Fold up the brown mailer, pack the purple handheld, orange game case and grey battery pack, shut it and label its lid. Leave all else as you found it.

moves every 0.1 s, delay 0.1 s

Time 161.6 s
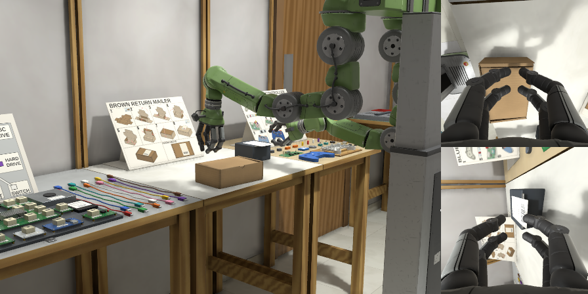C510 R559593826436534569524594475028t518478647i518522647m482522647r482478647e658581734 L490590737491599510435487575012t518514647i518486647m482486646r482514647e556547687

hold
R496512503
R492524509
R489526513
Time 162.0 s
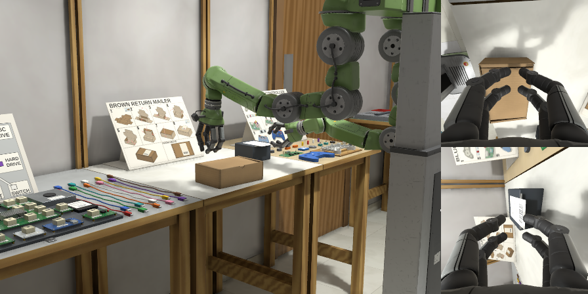C510 R557596827436535569524594475028t518478647i518522647m482522647r482478647e658581735 L489590736491599510435487575012t518514647i518486647m482486646r482514647e556547687

R487521515
R486512515
R487504514
R493501508
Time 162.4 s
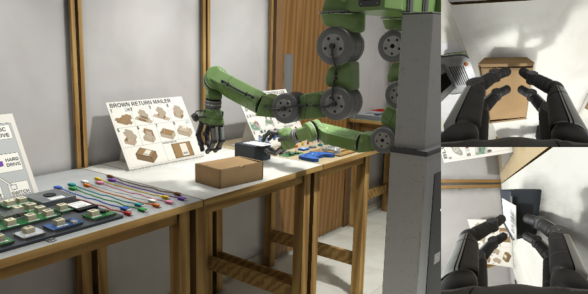C510 R551604834436534569524594475028t518478647i518522647m482522647r482478647e651581740 L489590737491599510435487575012t518514647i518486647m482486646r482514647e556547687

hold
hold
hold
hold
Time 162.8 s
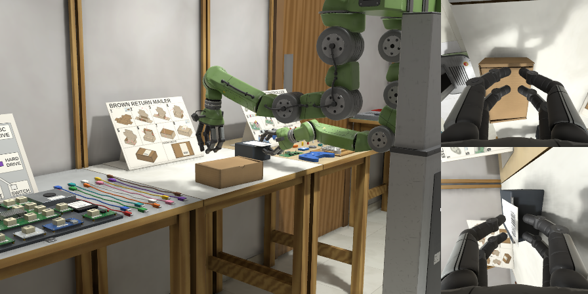C510 R550604835436534569524594475028t518478647i518522647m482522647r482478647e649581742 L489590737491599510435487575012t518514647i518486647m482486646r482514647e556547687

hold
Rt500505500i500495500m500494500r500506500
hold
Rt500505500i500495500m500494500r500506500
Rt500505500i500495500m500494500r500506500
Rt500505500i500495500m500494500r500506500
